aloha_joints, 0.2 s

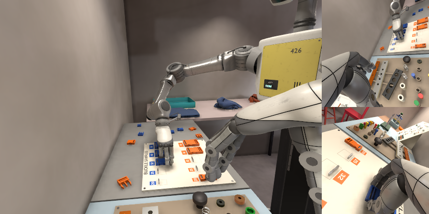R joints 66 56 -95 89 -60 27 124, 569 -139 825, -1 0 -100, 25 97 0, 33, tips 14 24 134, 25 74 136, 7 74 135, -11 47 60. L joints 59 85 -54 111 110 -55 -24, 603 343 1066, 0 0 -100, -50 86 0, 104, tips 9 10 133, 25 -112 135, 6 -113 135, -11 -113 131. Torso joints 750. Base. Camera 788 488 1224, -29 -93 -23, -95 30 -4
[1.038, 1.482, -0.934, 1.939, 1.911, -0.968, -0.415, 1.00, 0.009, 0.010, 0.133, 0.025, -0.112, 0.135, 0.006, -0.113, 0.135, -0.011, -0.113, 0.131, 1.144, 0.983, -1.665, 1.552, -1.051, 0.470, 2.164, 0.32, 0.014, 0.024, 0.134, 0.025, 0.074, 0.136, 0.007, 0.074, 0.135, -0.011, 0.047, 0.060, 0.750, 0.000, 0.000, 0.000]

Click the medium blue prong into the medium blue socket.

[1.038, 1.483, -0.934, 1.941, 1.912, -0.967, -0.414, 1.00, 0.009, 0.010, 0.133, 0.025, -0.112, 0.135, 0.006, -0.113, 0.135, -0.011, -0.113, 0.131, 1.143, 0.982, -1.666, 1.553, -1.052, 0.471, 2.164, 0.18, 0.016, 0.047, 0.126, 0.024, 0.062, 0.132, 0.006, 0.063, 0.131, -0.011, 0.046, 0.061, 0.750, 0.000, 0.000, 0.000]
